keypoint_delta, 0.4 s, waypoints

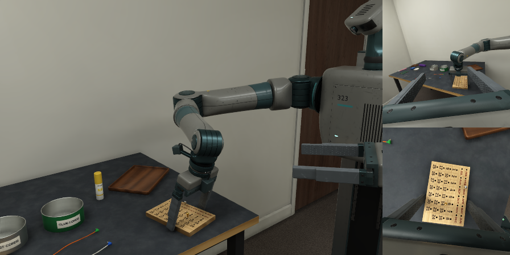R -23 527 905, -23 95 20, 65 0 76, 128. L 237 267 684, -91 9 41, 41 -2 91, 128. Camera 545, -1 27 96, 100 2 0

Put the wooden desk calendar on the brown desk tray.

R500501501517499518484500480 L500500500
